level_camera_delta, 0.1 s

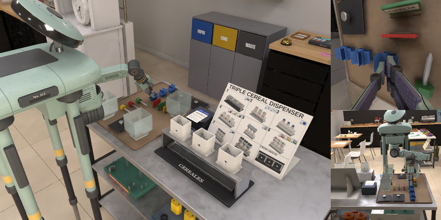R -82 833 1475, 36 87 35, -62 50 -61, 2. Base. Camera 892, 0 54 84, 100 0 0

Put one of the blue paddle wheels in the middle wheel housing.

R501493499500500500498 B500500500
